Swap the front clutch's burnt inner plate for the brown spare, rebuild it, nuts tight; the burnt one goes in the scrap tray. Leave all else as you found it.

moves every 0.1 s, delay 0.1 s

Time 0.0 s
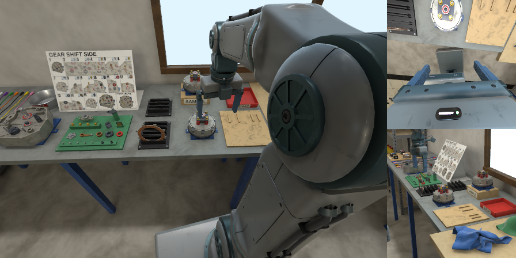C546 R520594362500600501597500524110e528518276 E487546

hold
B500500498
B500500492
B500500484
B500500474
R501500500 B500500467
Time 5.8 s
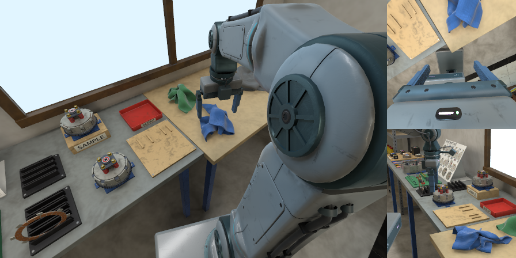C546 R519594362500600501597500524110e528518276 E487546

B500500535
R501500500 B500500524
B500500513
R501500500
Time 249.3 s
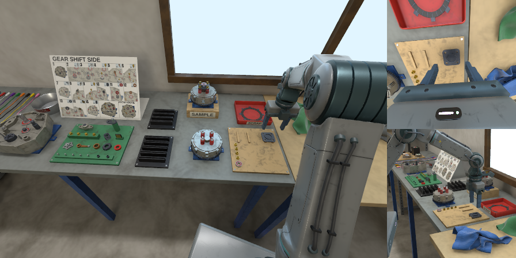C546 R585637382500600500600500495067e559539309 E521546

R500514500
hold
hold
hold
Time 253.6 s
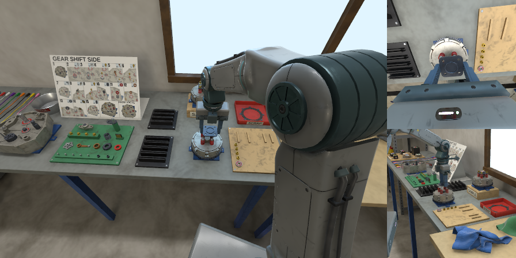C546 R515624368500600500600500495055e535528291 E521546

hold
hold
R500501500
R500502500
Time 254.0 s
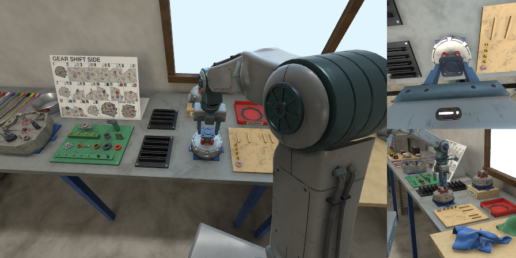C546 R514625368500600500600500495055e535528291 E521546

R500504500
R500505500
R500506500
R500507499
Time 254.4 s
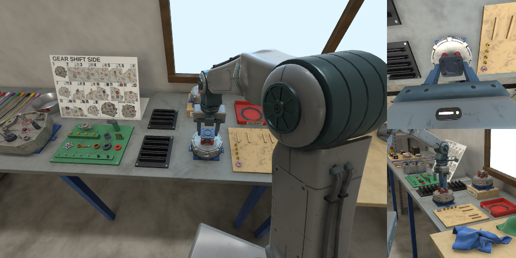C546 R514627368500600500600500495055e535528292 E521546

R500507499
R500506500
hold
R501501500
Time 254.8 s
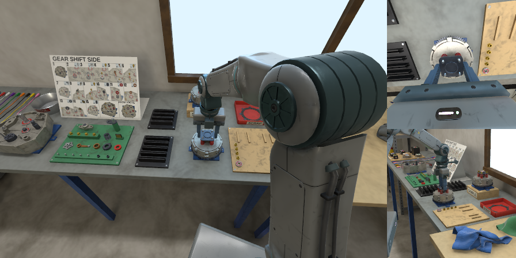C546 R514629368500600500600500495055e534529293 E521546

hold
hold
R500501500500500500512
hold
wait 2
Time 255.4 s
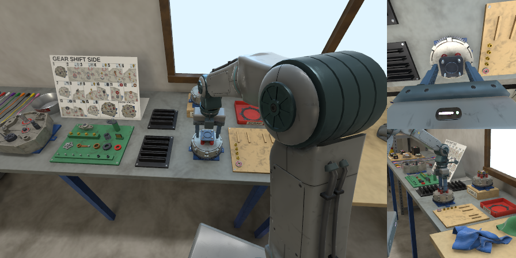C546 R514630368500600500600500495067e534529293 E521546

R501495500
R501486500
R502481500
R504484500
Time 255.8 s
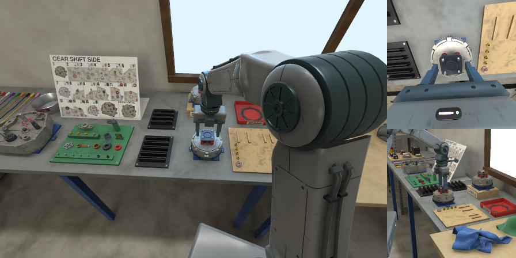C546 R514625368500600500600500495067e535528291 E521546

R515491500
R531495499
R544498498500500500460
R551500498500500500460
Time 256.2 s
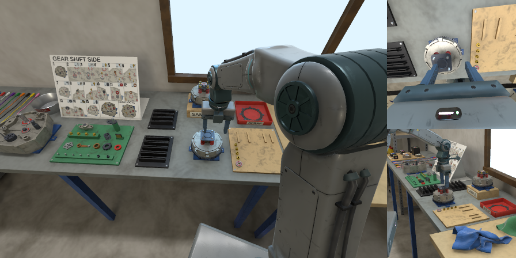C546 R526622368500600500600500495053e539526289 E521546

R551507498500500500468
R547515498e509501503
R535528498
R518540500
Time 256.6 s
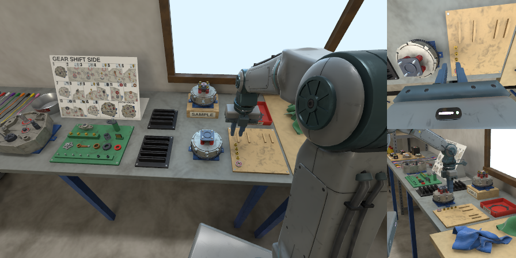C546 R545629367500600500600500495021e543527290 E521546

R506542500
R500534500
R500521500
hold
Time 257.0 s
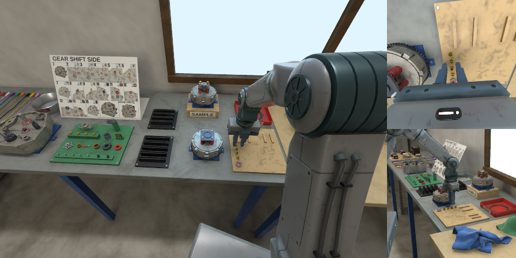C546 R547643367500600500600500495021e544530297 E521546

R500501500
hold
hold
R500505500
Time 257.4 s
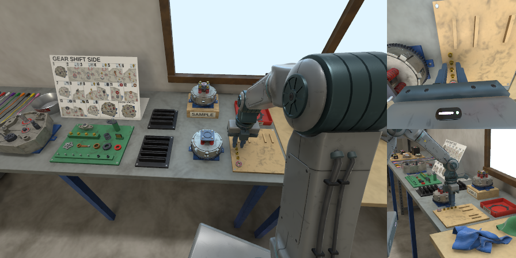C546 R547644367500600500600500495021e544530298 E521546

R500510500500501500500
R500513500
R500512500500501500500
R500507500
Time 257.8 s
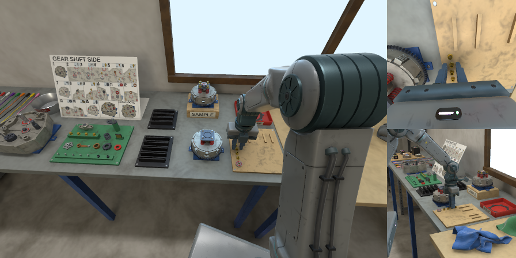C546 R547649367500600500600500494021e543532300 E521546

hold
hold
R500500500500500500479
hold
hold
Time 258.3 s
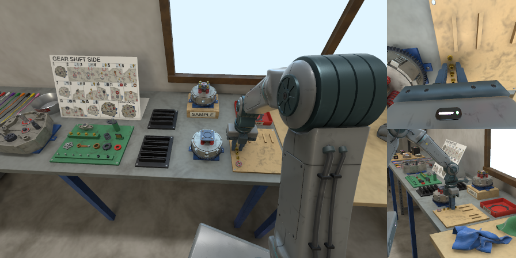C546 R547649367500600500600500494009e543532301 E521546

R500500500
hold
hold
R500491500500493500500
R500481500500483500500
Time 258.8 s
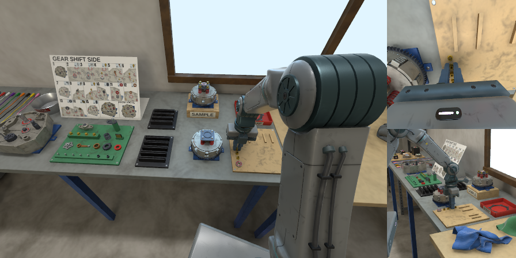C546 R546649367500600500600500495009e544532300 E521546

R500473500500467500500
R500469500500452500500
R500467500500445500500
R498468500500444500500
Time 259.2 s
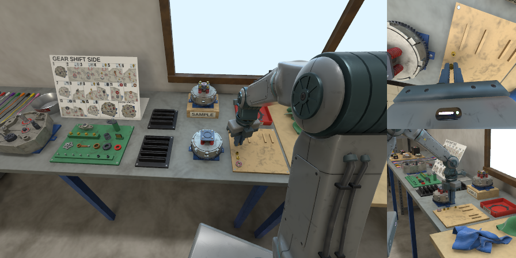C546 R546637367500600500588500548009e548528293 E521546

R495472501500444500500
R491477502499444500500
R486482503499444500500
R482486504500443501500
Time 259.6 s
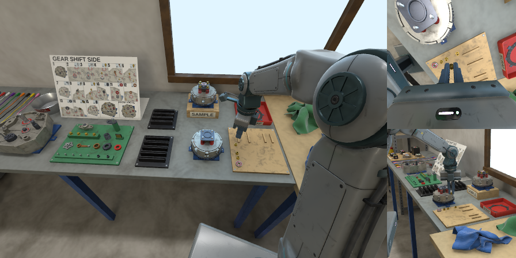C546 R543625367500600500523500597009e550526290 E521546

R478490504500443501500
R474493505500444500500
R470497506500444500500
R469499506500444501500e497505510
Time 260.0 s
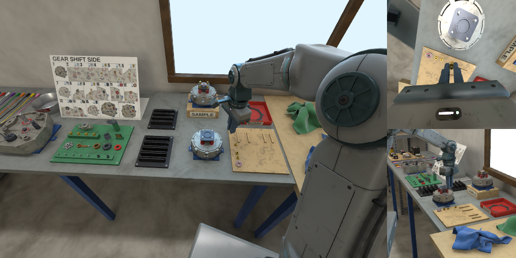C546 R533621369501600500443500582009e551527292 E521546

R469500506500446501500
R470501505500449500500
R479503504500463500500
R488504502500478501500
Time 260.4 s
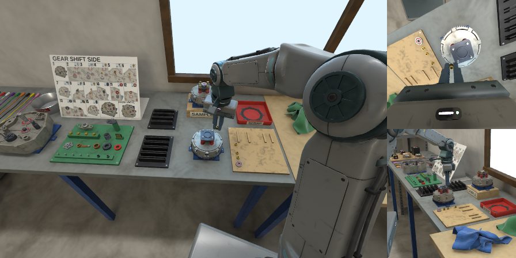C546 R521622372501600500402501518009e550530296 E521546

R495503501500490501500
hold
hold
hold
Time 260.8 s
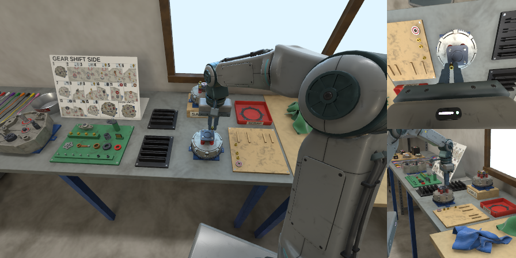C546 R518623372500600500400500505009e550530297 E521546

R501501500501500500500
R501502500
R501504500501500500500
R500505500
R500506500
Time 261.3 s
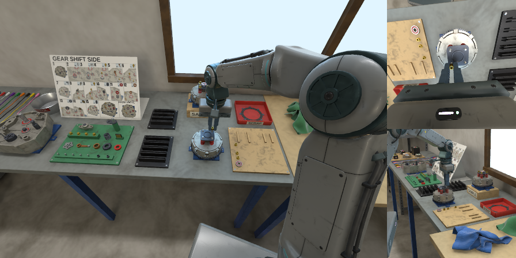C546 R519624372500600501400500505009e550530297 E521546

R500506500500504500500
R500504500500524500500
R500502500500544500500
R500500501500554500500
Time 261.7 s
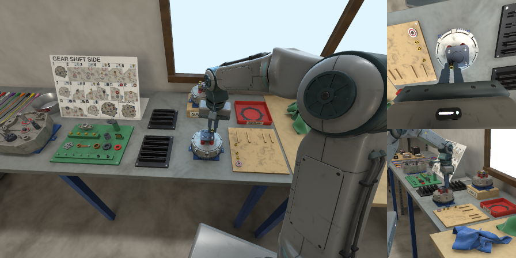C546 R519626372500600501404500529009e548530297 E521546

R500500501500556500500
R501500501500557500500
R501500501500557501500
R501500501500556501500
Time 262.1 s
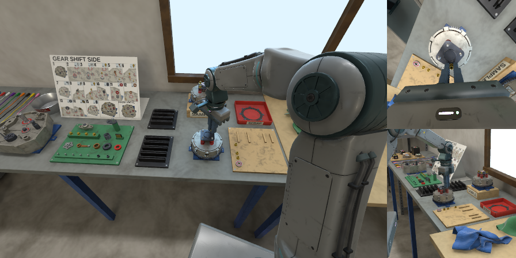C546 R519626372500600501457499590009e544530296 E521546

R501500501500556500500
R501500501500556500500
R501500501500557500500
R501500500500557500500
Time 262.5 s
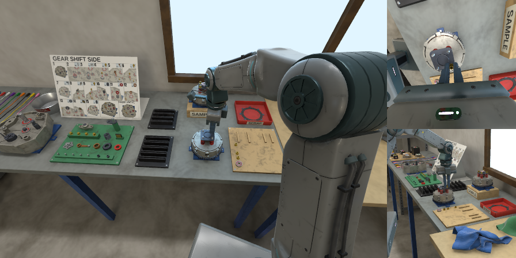C546 R519626372500600501538499593009e540529295 E521546

R501499500500556500500
R501499500500556500500
R501499500500556500500
R501499500500556500500
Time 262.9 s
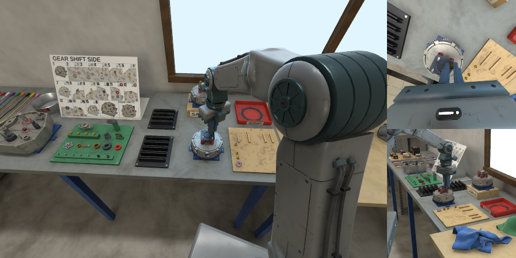C546 R519626372500600501594500534009e536529294 E521546

R500499500500557500500e487500497
R500499500500557501500
R500499500500556501500
R500499500500556500500
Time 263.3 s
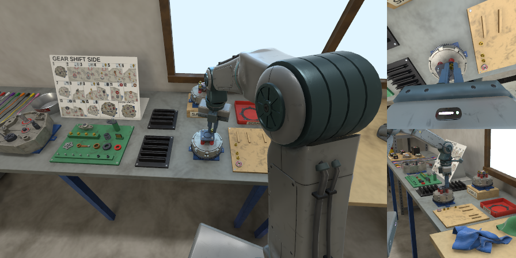C546 R519626372500600501588501452009e532529293 E521546

R500499501500556500500
R500499501500556501500
R500499501500557501500
R500499501500557500500
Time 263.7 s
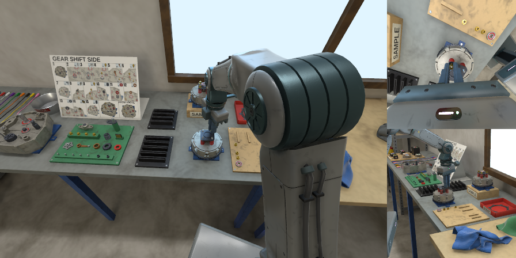C546 R519626372500600501524501403009e528530293 E521546

R500499501500556500500
R500499501501556500500
R500499501501555500500
R500499501500548500500e486503498
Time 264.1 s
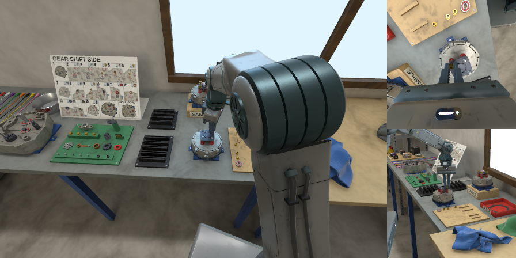C546 R519626372500600501444501417009e523531292 E521546

R500499501500538500500
R500499501501522500500
R500499501501508500500
hold
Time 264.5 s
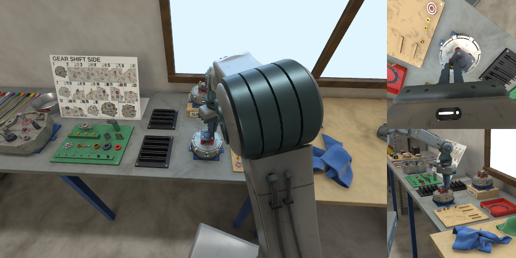C546 R519626372500600501413500451009e520532291 E521546

hold
R500499502500499500512
hold
hold
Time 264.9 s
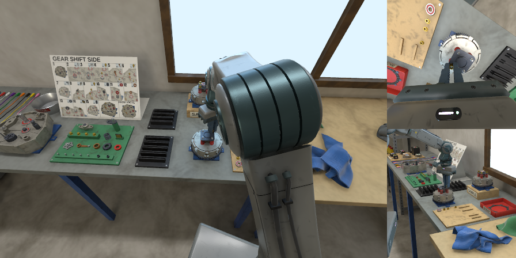C546 R519626373500600501412500452021e520532292 E521546

R500500499
R500500499500486500500
R500500499500463500500
R501499500500446500500
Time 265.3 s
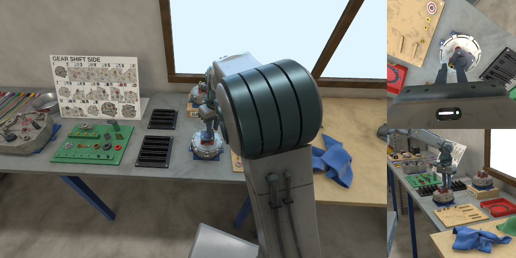C546 R518626373500600501421501439021e521531292 E521546

R501499500500441500500
R500499500500440500500
R500500499500440500500
R500500500500440500500
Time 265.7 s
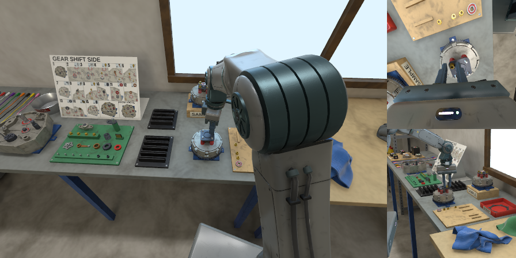C546 R519626373500600501496501400021e527530292 E521546

R500500500500440500500
R500500500500440500500
R500500499500440500500
R500500500500440500500
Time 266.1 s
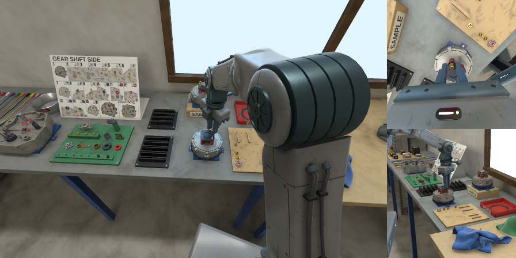C546 R519626373500600501575501434021e532529293 E521546

R500500500500440500500
R500500500500440500500
R501500500500440500500
R500500500500440500500
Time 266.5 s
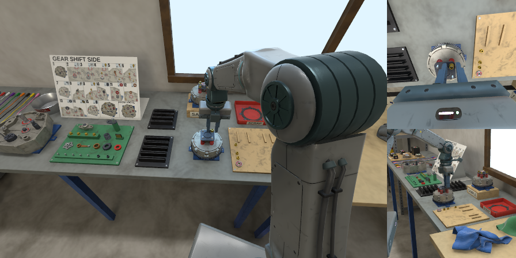C546 R519626372500600501598500518021e537529295 E521546

R500500500500440500500e506500501
R500500499501440500500
R500500499501440500500
R501500500500440499500
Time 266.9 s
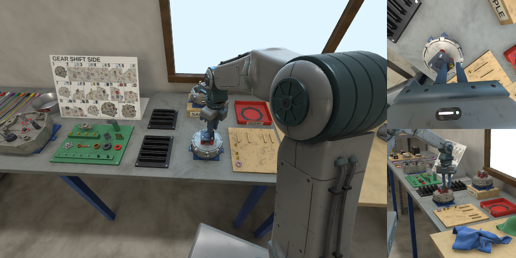C546 R519626372499600501548499588021e540529295 E521546

R500500500500440499500
R500500500500440500500
R501500500500440500500
R500500500500443500500
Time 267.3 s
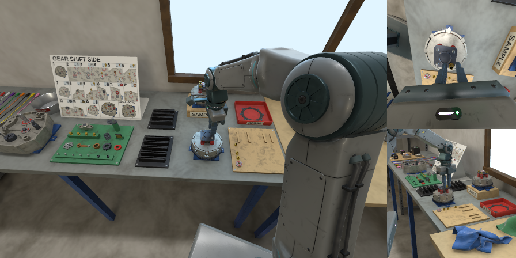C546 R519626372500600501462499592021e545530297 E521546

R500500500500450500500
R500499500500465500479
R500500500501484500500
hold
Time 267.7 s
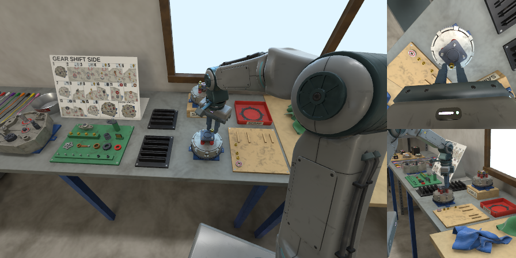C546 R519626372500600501415499552009e548530297 E521546

R500500499500500500500
R500500499499514500500
R500500500500537500500
R500500500500554500500
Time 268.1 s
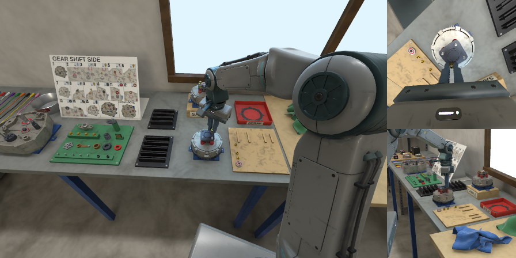C546 R519626372500600501423499563009e547530297 E521546

R500500500500560500500
R500500500500560501500
R500500500500560501500
R500500500500560500500
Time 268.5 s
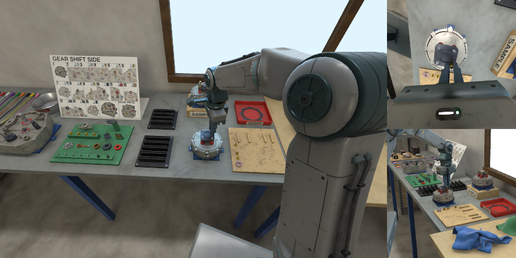C546 R519626372500600501499499600009e542529295 E521546

R500500501500560500500
R500500501500560501500
R500500501500560501500
R500500501500560500500e486500497
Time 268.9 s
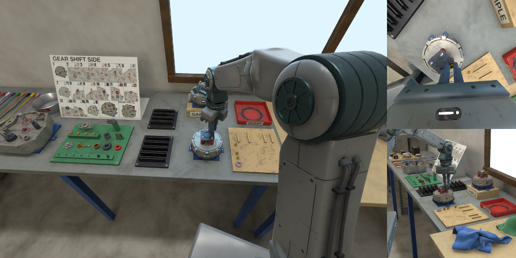C546 R519626372500600501577500563009e538529295 E521546

R500500501500560500500
R500500501500560500500
R500500502500561501500
R500500502500561500500
